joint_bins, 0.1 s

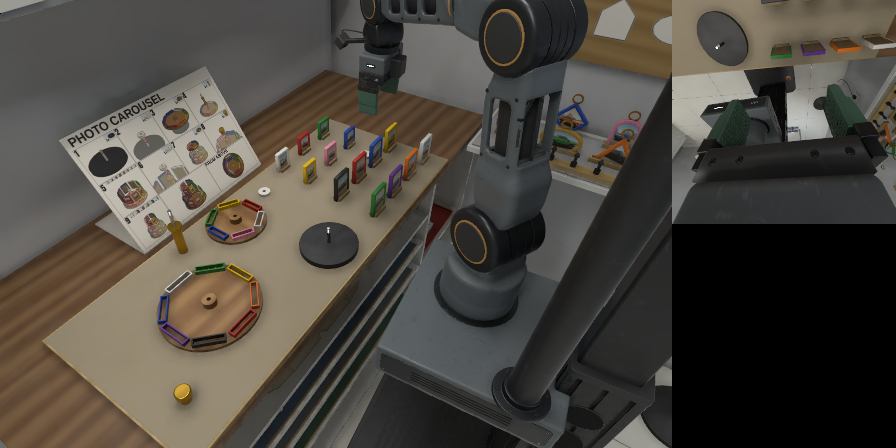R joints 34 2 104 0 75 -34, 375 -210 317, 0 0 -100, 0 -100 0, 94. Torso joints 523. Base. Camera 36 590 770, 35 -63 -69, -88 -48 -1

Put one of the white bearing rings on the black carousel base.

128 128 128 128 128 128 255 128 131 128 124
